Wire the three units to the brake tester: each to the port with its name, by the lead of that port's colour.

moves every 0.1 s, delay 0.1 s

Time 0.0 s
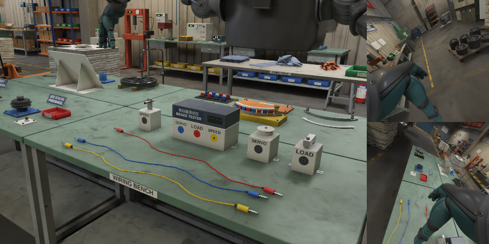C517 R435513542498600492448506585096t515488623i521606624m504606625r487607622e461436608 L576512364492600498547505588096t515512623i521394624m504394625r487393622e645515439

hold
B500500499
B500500495
B501500489
B502500482
B502500477
B503500471
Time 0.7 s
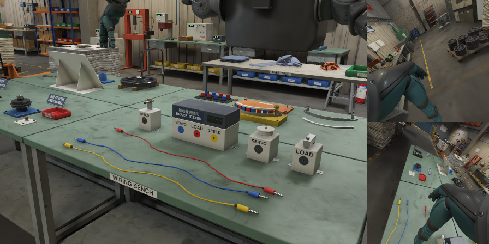C517 R435513545497600492450506587096t515488623i521606624m504606625r487607622e462436611 L571512364492600498550505587096t515512623i521394624m504394625r487393622e642515437

B503500466
B504500460
B504500455
B505501450
B506501445
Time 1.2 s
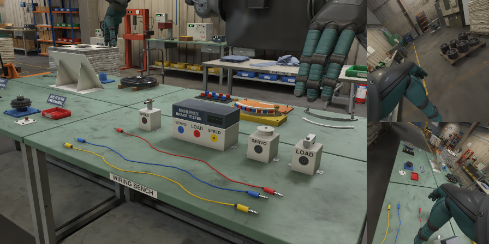C517 R434513562496600492462506592096t515488623i521606624m504606625r487607622e469436624 L547512365492600499560505580096t515512623i521394624m504394625r487393622e626515429

B507501440
B508502436
B508503432
B509503428
B510503424
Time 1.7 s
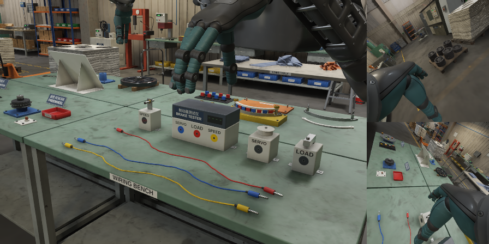C517 R438513589495600493482506598096t515488623i521606624m504606625r487607622e486436643 L507512373492600501576505565096t515512623i521394624m504394625r487393622e598515418

B510504421
B510505418
B511506415
B511507413
B511508411
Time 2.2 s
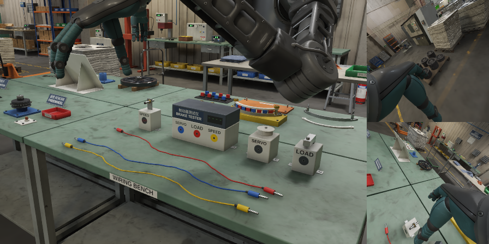C517 R452514622493600495510506599096t515488623i521606624m504606625r487607622e512436660 L458512395493600503591505542096t515512623i521394624m504394625r487393622e558515413

B511509409
B511510408
B510512407
B510512407
B509512407
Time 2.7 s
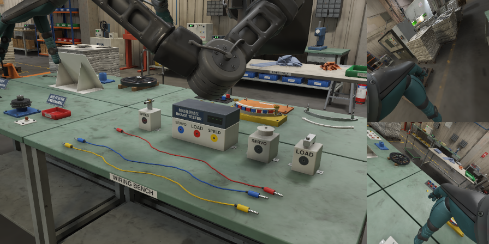C517 R478513650492600497540506591096t515488623i521606624m504606625r487607622e548436667 L413512433494600505599505511096t515512623i521394624m504394625r487393622e514515419

B508513407
B507513407
B506513408
B505513410
B504513412
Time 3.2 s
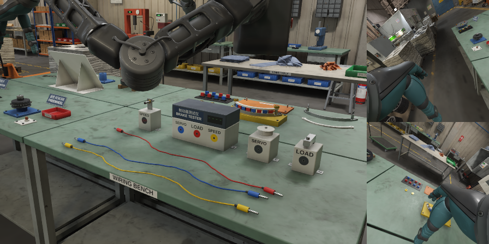C517 R515513668491600500568506573096t515488623i521606624m504606625r487607622e587436661 L384512483496600507598505479096t515512623i521394624m504394625r487393622e475515437

B503513414
B502513416
B501512419
B500511422
B500509426
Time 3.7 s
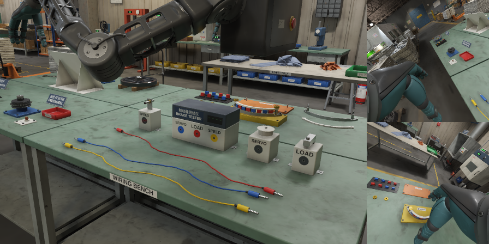C517 R554513671492600503586506550096t515488623i521606624m504606625r487607622e621436644 L374512533498600508587505451096t515512623i521394624m504394625r487393622e447515463

B500509429
B499508433
B499507438
B499506443
B498506447
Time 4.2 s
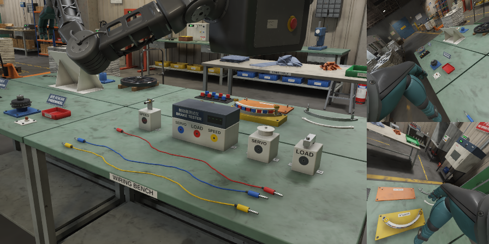C517 R588514664493600504596506528096t515488623i521606624m504606625r487607622e645436622 L379512575500600508572505431096t515512623i521394624m504394625r487393622e433515489

B498505452
B499504457
B499503462
B499503468
B499502474
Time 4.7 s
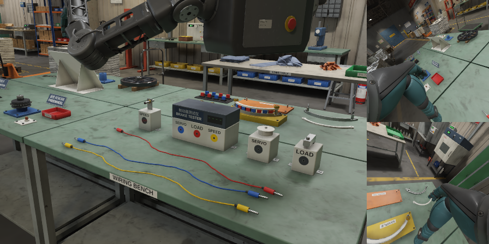C517 R609513656493600506599506512096t515488623i521606624m504606625r487607622e659436605 L389512602502600508560505420096t515512623i521394624m504394625r487393622e428515508

B499502480
B499501485
B500501491
hold
hold
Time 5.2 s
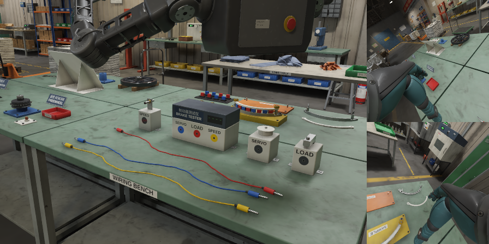C517 R618513651494600506600506505096t515488623i521606624m504606625r487607622e664436597 L394512612502600508555505416096t515512623i521394624m504394625r487393622e427515516

hold
hold
hold
hold
Lr500504501
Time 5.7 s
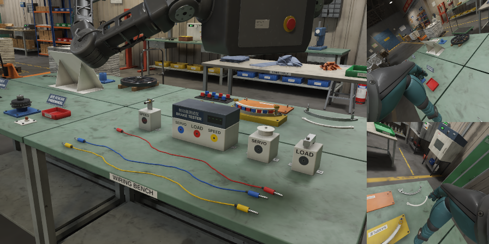C517 R618513652494600506600506505096t515488623i521606624m504606625r487607622e664436597 L394512612502600508555505416096t515512623i521394624m504394625r487393622e427515516

Li501500500m501500500r500524499
Li502500500m502500500r501558481
Li502500500r502560455
Lr503538450
Lr502511466
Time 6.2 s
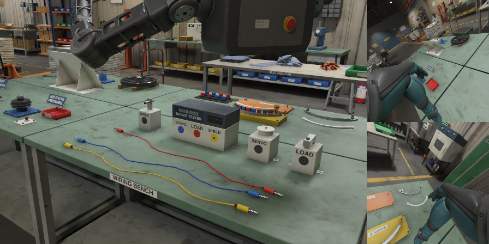C517 R618513652494600506600506505096t515488623i521606624m504606625r487607622e664436597 L394512612502600508555505416096t515512623i523395624m506394625r489457591e427515516

Lr501501485
hold
L502504500501498500500t500492501i501511501m500508500r500499497
L507516499504491501500t500488501i501515501m500512500
L514532498508483502500t500487501i500513500m500512500
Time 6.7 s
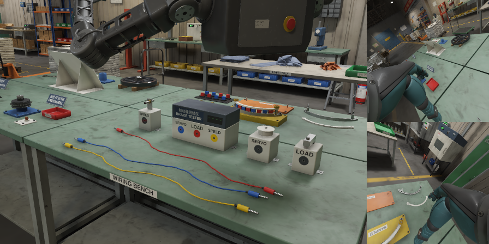C517 R618513652494600506600506505096t515488623i521606624m504606625r487607622e664436597 L395513612502600509556506418093t515508624i524401626m506398625r490460566e427516516

L522549496511474502500t500488500i500511500m500512500
L526559496514468502500t500487500i500512500m500512500
L529563496516465503500t500487500i500513500m500512500
L530563497517465503500t500488500i500512500m500512500
L530563497516465503500t500489500i500505500m501512500
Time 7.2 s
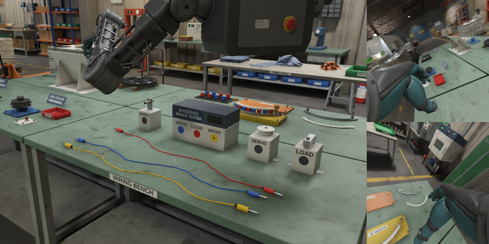C517 R618513652494600506600506505096t515488623i521606624m504606625r487607622e664436597 L406539611488595528587524458053t515488624i524422625m506418625r490459566e439534504

L528563498513465502500t500491500i500505500m501505500
L527561499505465496500t500498500i500504500m500505500
L525559501497465490500t500497500i500503500m500503500e542517540
L524558503493466485500t500496499i500503499m500504499r500500499e536508549
L524558502491466483500t500499500i500501500m500501500r500501500e534502551
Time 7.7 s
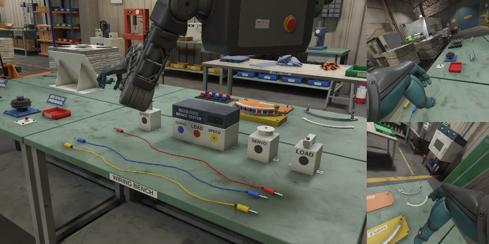C517 R618513652494600506600506505096t515488623i521606624m504606625r487607622e664435597 L419570610475593526596520517035t515479624i524429625m506428625r490459566e463551511

L525559501491466483500t500499500e533497551
L524556501491468484500t500501500i500499500
L520549501492472485500i500499500
L516539500494478488500
L510527499496485492500
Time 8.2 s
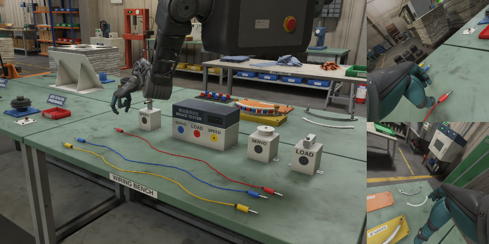C517 R618513652494600506600506505096t515488623i521606624m504606625r487607622e664436597 L431597609495600503576502564033t515477624i524429625m506428625r490460566e478549535

L506516499497492495500
L502507499
L500502500500499500500
L500500500
L500500500500500500500
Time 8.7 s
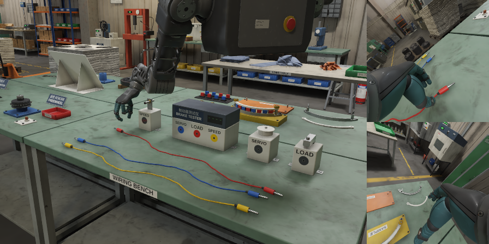C517 R618513652494600506600506505096t515488623i521606624m504606625r487607622e664436597 L433603609500600500569500572034t515477624i524429625m506428625r490460566e480545542

Lt500499500i500502500m500503500
L497503499500500499500t500496500i500504500m500505500
L495507497501500498500i500504500
L492511496501500497500t500499500i500501500m500501500
L491513495501500496500t501490498i499505499m500505498r500499498
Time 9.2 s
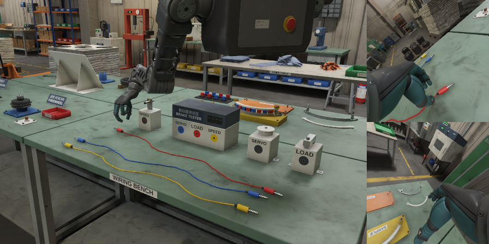C517 R618513652494600506600506505096t515488623i521606624m504606625r487607622e664436597 L432605608502600501569498572026t515474624i524433625m506433625r490460566e480545542

L490514495501500496500t500499500i500501500m500501500r500499500
L490514495501500496500t501491498i499505499m500505498r500499499
L493514498501500496500t499504501i500498501m500498501r500500501
L496513502501500497500
L500513505501500498500
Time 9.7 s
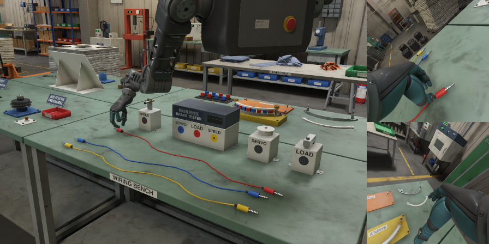C517 R618513652494600506600506505096t515488623i521606624m504606625r487607622e664436597 L428612606509600502569493572019t515469623i523435625m506435624r490459566e477545542

L503513506
L504513504
L502511502
L500509500
L500506500
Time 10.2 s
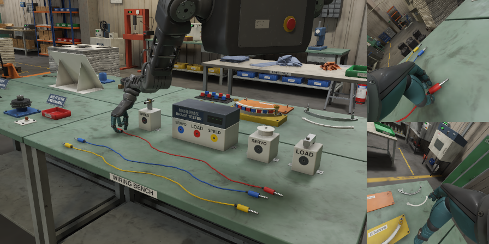C517 R618513652494600506600506505096t515488623i521606624m504606625r487607622e664436597 L429618608510599502568491573025t515473624i523433626m506434625r490460566e477542545

L500504500
Li501499500
L501503500
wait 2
Lt500495500i501503500m500505500
L501504500
Lm500505500
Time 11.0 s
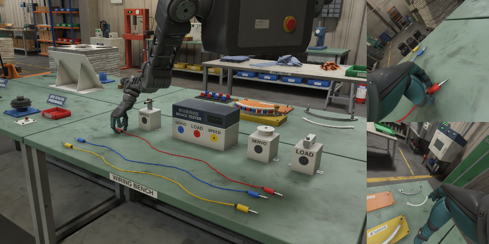C517 R618514652494600506600506505096t515488623i521606624m504606625r487607622e664436597 L429619608509600502568492573023t515473624i523435625m506434625r490460566e476542546

Lt500496500i500503501m500505500
Lt500496500m500505500
Lt500496500i500503501m500505500
Lt500501500i500501500m500505500
Lt501496499i500502499m500502499
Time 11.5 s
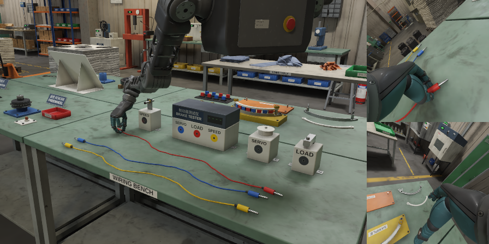C517 R617514652494600506600506505096t515488623i521606624m504606625r487607622e664436597 L428619608509600502568492573011t515467625i524439626m506442626r490460566e476542546

Lt501487496i499506498m499505497r500500498
Lt502479493i499509497m499507496r500500497
Lt502479492i498510497m499509495
L503503500t502480492m500510495r500500497
Lr500500497
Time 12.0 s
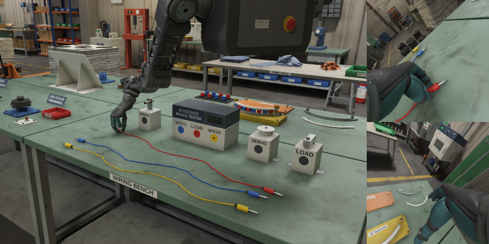C517 R618514652494600506600506505096t515488623i521606624m504606625r487607622e664436597 L428619608509600503568492573008t515465624i524440625m506444625r490460563e476542546

hold
Li499511496r500500497
L503502499501501499500
L501498497502503500500t502480493r500499497
L497492491504506503500
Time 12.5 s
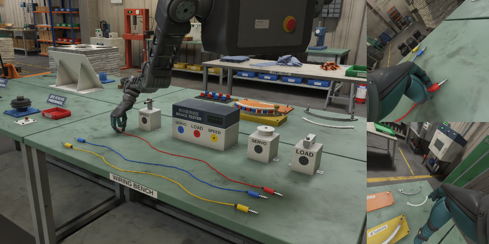C517 R618513652494600506600506505096t515488623i521606624m504606625r487607622e664436597 L429619609509600503569491572008t515465624i524440625m507444625r490459559e477542546

L491485483506509506500
L495481475508512509500r500499498e501529441
L509481471510515512500e504528429
L525482469510517515500e510524423
L538483467511519517500
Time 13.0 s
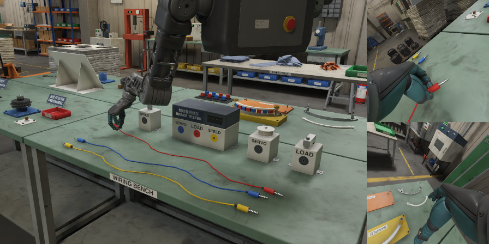C517 R618513652494600506600506505096t515488623i521606624m504606625r487607622e664436597 L427612600499599514581493559008t515465624i524440625m507444625r490458556e478554523

L544483467511520517500
L547486466510520516500
L548489467508520513500e504492430
L548493467504521509500e498487439
L548497467499521506500e495484448
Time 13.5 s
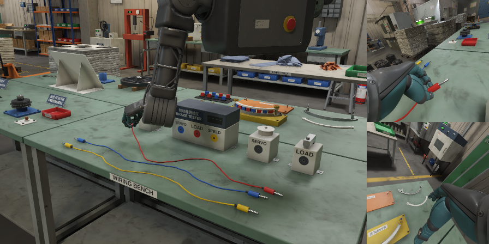C517 R618513652494600506600506505096t515488623i521606624m504606625r487607622e664436597 L448604585481592534596509528008t515465624i524440625m507444625r490458556e484557485

L547500467497520504500e494483455
L547501468497520503500
L546502468496521503500
L546503469494521503500
L544506472487520501500e493487481
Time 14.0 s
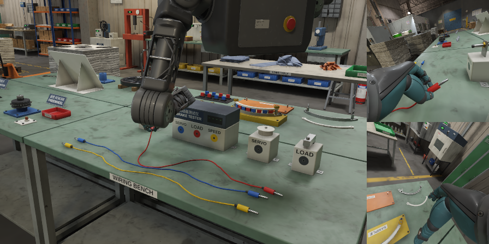C517 R618513652494600506600506505096t515488623i521606624m504606625r487607622e664436597 L472603568487592537598517492008t515465624i524440625m507444625r490458556e481548461

L541508474481518499500e495493492
L540509476478518499500e498498498
L538510477478517499500
L533509480481515498500
L525507485486512498500
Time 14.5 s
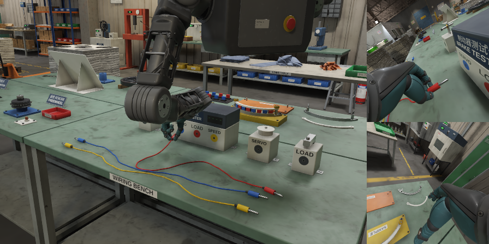C517 R618513652494600506600506505096t515488623i521606624m504606625r487607622e664436597 L493607553495599510590509456008t515465624i524440625m507444625r490458556e479545456

L517505490491508499500
L510503494494504500500
L505501498497502500500
hold
hold
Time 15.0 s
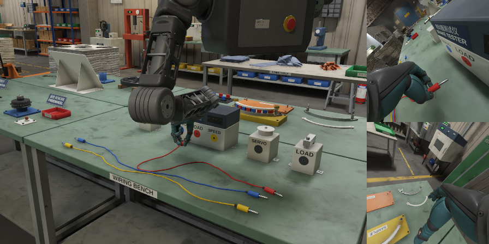C517 R618513652494600506600506505096t515488623i521606624m504606625r487607622e664435597 L502609548497600495583500445008t515465624i524440625m507444625r490458556e481546457

hold
L502500507
L505499513500499500500
L508499520
L509498522500499500500
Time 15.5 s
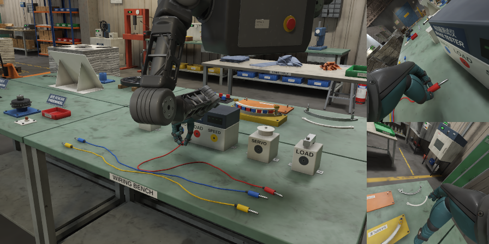C517 R618513652494600506600506505096t515488623i521606624m504606625r487607622e664436597 L502609550497600495583500445008t515465624i524440625m507444625r490458556e483547459

L509498522500499500500
L509498520
L508499517
L507499514e507507515
L507500512e506506514
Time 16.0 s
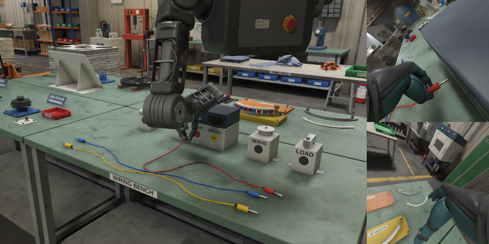C517 R618513652494600506600506505096t515488623i521606624m504606625r487607622e664435597 L507608560497600495584500446008t515465624i524440625m507444625r490458556e489553467

L507500511e506505512
L508500510e507505511
L507499510e507504511
L507500510
L508499511
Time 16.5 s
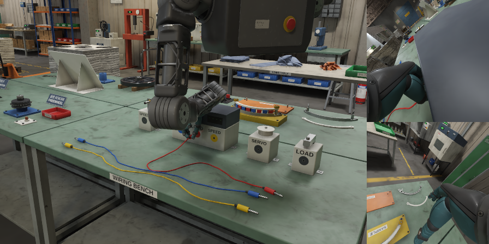C517 R618514651494600506600506505096t515488623i521606624m504606625r487607622e664436597 L510608566497600494584500446008t515465624i524440625m507444625r490458556e492555473

L506500508
L505499506
hold
hold
L508499506501500499500t505468485i497516494m498516492r499499501
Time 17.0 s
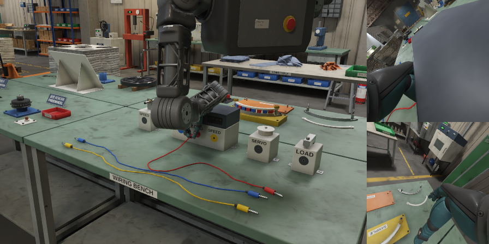C517 R617514651494600506600506505096t515488623i521606624m504606625r487607622e664436597 L511608567496600494584500446008t514465624i524440625m507444625r490458556e494556475

L511498508t508456474i496523490m498522487
L512497509t509456473i496524489m500523486
L511497510m503522487
L511497510t510457473i499525488m501523486r500500499
L511497510t509456473i498526488m500524486
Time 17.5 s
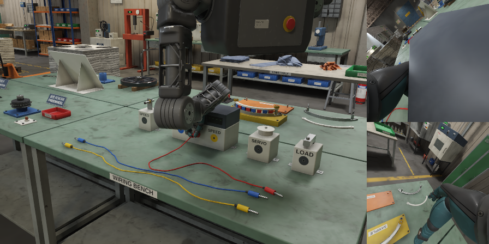C517 R617514651494600506600506505096t515488623i521606624m504606625r487607622e664436597 L513608569496600494585500447006t512463623i521440625m505443625r489457557e496556477

L511497509
L511497510
L512498511m499525485
L512498512
hold
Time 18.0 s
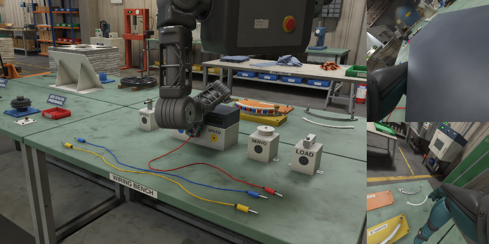C517 R617514651494600506600506505096t515488623i521606624m504606625r487607622e664436597 L513608569496600494585500447006t513462623i525440626m505443626r489457556e497557478

hold
L508499508t509458475i494525489m498524486
L505500504t508461478i494523490m499523487
L502500501t507463481i495522491m499521488
L501501499t506465482i493520492m499520489
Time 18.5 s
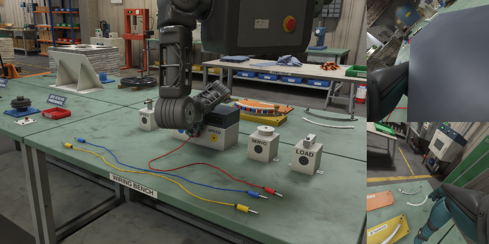C517 R617514651494600506600506505096t515488623i521606624m504606625r487607622e664436597 L513608569496600494585500447006t514463624i530441625m506444626r489457556e497557477

L500502497t506464483i490518493m499518490
L499502495t506465484
L498502495t506466484m500517491
L499502496499500500500
hold
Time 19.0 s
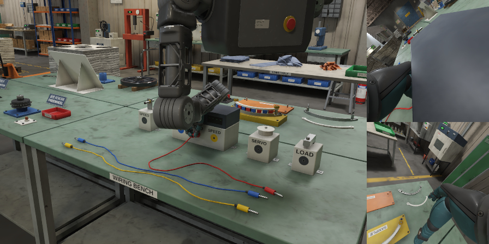C517 R618513652494600506600506505096t515488623i521606624m504606625r487607622e664436597 L513608569497600495584500446005t515464625i526441626m506445625r489457556e495556475

hold
L498503495t504471487i495516494m500514493r500500501
L498503494t502487494i497506497m501503497r501502504
L497502493t501506499i498493499m502488500r500500506
L496500492500499500500t500513500i499489499m504483501r500502508
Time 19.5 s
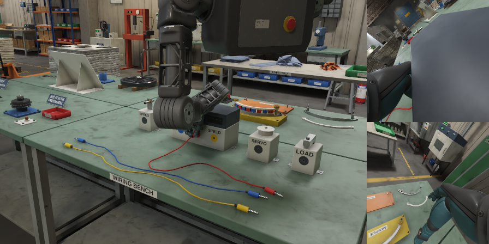C517 R618513652494600506600506505096t515488623i521606624m504606625r487607622e664436597 L513608569497600495584500446006t515464624i526440626m503446624r490458558e495556475

L490490491504494501500t499515500i499488499m502482501r500502507e494496490
L482480491511488501500t499511501i499492500m501491501r500501504e492494484
L462482493517481501500t500504500i499498500r500500502e486491477
L442492496521477500500m500501500e482489476
L430497500523475500500t500499500e480487478
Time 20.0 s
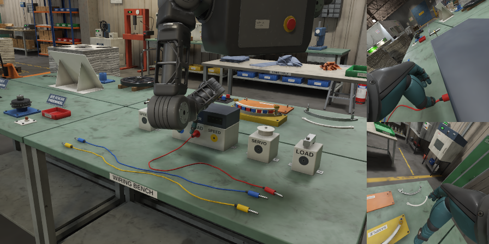C517 R618513652494600506600506505096t515488623i521606624m504606625r487607622e664436597 L502602565496599511593508464035t515478624i524428625m506428626r490459566e492554469

L429498502523475500500e483489483
L430499503518475500500e490495494
L430500503511474499500e496502505
L430499505506474499500e499508516
L431500505503474499500e499511524
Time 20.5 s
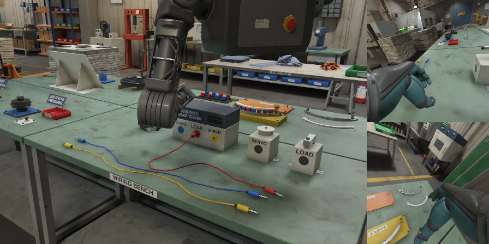C517 R618513652494600506600506505096t515488623i521606624m504606625r487607622e664436597 L466601568485592536599512510034t515478624i524429625m506429625r490459566e485550463

L430500505502475499500e497512530
L430501506502475499500e495512535
L431506506502475498500e493511540
L432512506502475496500e490509545
L433518505502475495500e487507549
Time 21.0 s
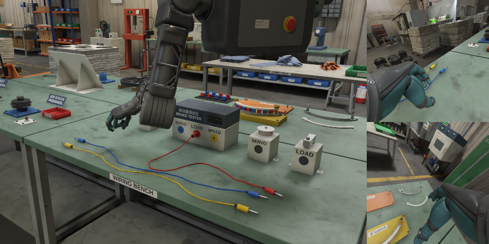C517 R618513652494600506600506505096t515488623i521606624m504606625r487607622e664436597 L430603571473591530585508552034t515478624i524429625m506429625r490459566e483555478

L435520505502475495500e483503551
L443520505501479495500
L454516504501483495500
L469512502501488497500
L481507501501493499500
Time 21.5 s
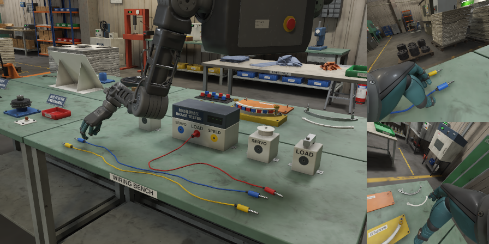C517 R618513652494600506600506505096t515488623i521606624m504606625r487607622e664436597 L401612573472593523561499579034t515478624i524429625m506429625r490459566e475556502

L491503500500497500500
L497501500500499500500
hold
hold
hold
hold
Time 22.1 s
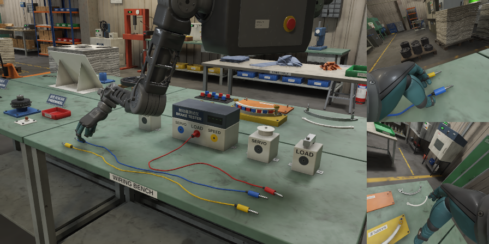C517 R618513652494600506600506505096t515488623i521606624m504606625r487607622e664436597 L398613573471593522557498582034t515478624i524429625m506429625r490459566e473555507

L498500502496500496500t500495500i500504500m500504500
L495501504493500491500
L492501506490500488500
L492502506489500487500t500494499i500502500m500503499r500500499
L494503505489500488500t500501500i500499500m500501500r500501500
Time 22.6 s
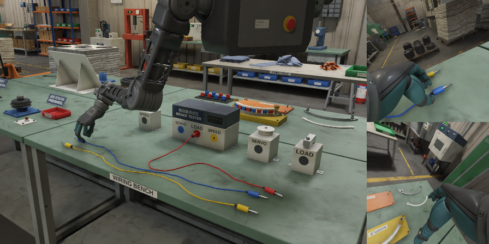C517 R618513652494600506600506505096t515488623i521606624m504606625r487607622e664436597 L396614574483598512557500582025t515473624i524433625m506433625r490459566e469553513

L494505505491499489500t501492498i500503499m500504499r500500499
L496509503t500502501i500500501m500499501r501500500
L499511501498500497500i500500501
L501511499r500500501
L501508500t500502500
